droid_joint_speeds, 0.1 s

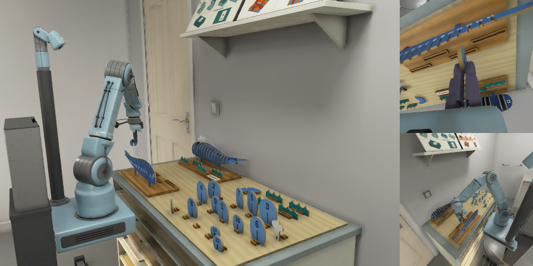R joints -29 23 29 105 -31 65 55, 352 359 1010, 0 0 -100, 16 99 0, 4. Torso joints 483. Base. Camera -175 -1259 1362, 48 85 -19, 87 -50 -2

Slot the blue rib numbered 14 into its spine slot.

[-0.29, 0.43, 0.01, -0.35, -0.22, -0.04, -0.10, 1.00, 0.001, 0.000, 0.000, 0.00]
